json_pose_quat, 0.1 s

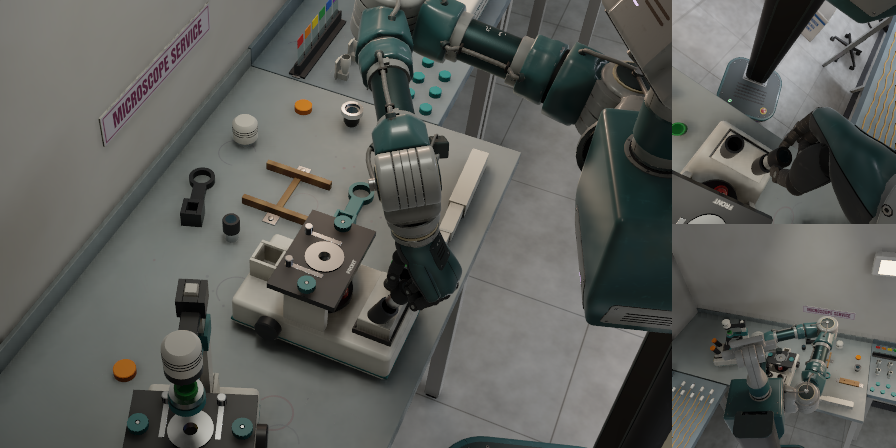R 320 25 163, 39 -14 -91, -87 28 -41, 12, tips 15 28 124, 15 65 125, 7 45 63, -10 42 57, -22 42 51. Base. Camera 385 862 1186, 3 -68 -73, -99 -9 5
{"arm": {"position": [0.320, 0.025, 0.163], "rotation": [0.117, -0.574, 0.791, -0.176], "gripper": 0.012, "thumb": [0.015, 0.028, 0.124], "index": [0.015, 0.065, 0.125], "middle": [0.007, 0.045, 0.063], "ring": [-0.010, 0.042, 0.057], "little": [-0.022, 0.042, 0.051]}, "base": [0.000, 0.000, 0.000]}

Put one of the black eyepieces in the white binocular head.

{"arm": {"position": [0.321, 0.026, 0.159], "rotation": [0.121, -0.574, 0.791, -0.174], "gripper": 0.000, "thumb": [0.016, 0.044, 0.119], "index": [0.017, 0.049, 0.120], "ring": [-0.010, 0.042, 0.056], "little": [-0.022, 0.041, 0.052]}}
